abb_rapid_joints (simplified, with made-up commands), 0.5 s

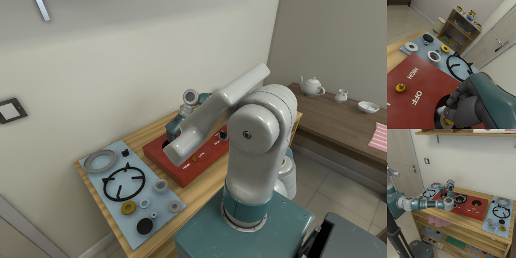R joints 73 63 -69 90 118 -77 -62, 517 -228 956, -2 6 -100, 9 99 6, 0, tips 15 37 124, 16 57 126, 7 43 74, -10 40 66, -22 40 59. Torso joints 657. Base. Camera -24 183 1558, 57 -55 -61, -71 -70 -4
MoveAbsJ [73.1,62.5,-68.6,89.5,117.7,-77.1,-61.5], v10, fine, tool0;
g_MoveTo 0.0;
Set_thumb [15.2,36.8,124.4];
Set_index [16.2,56.8,125.5];
Set_middle [6.6,43.4,74.2];
Set_ring [-9.8,40.2,66.4];
Set_little [-21.7,39.6,59.5];
Set_torso [657.4];
Set_base [0.0,0.0,0.0];

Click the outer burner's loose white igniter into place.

MoveAbsJ [72.6,62.5,-68.7,89.5,117.5,-76.7,-61.9], v10, fine, tool0;
g_MoveTo 0.5;
Set_thumb [15.2,45.8,122.6];
Set_index [17.3,46.2,123.9];
Set_middle [6.6,43.4,73.7];
Set_ring [-9.8,40.1,66.2];
Set_little [-20.7,39.6,58.5];
Set_base [-0.1,0.1,0.0];
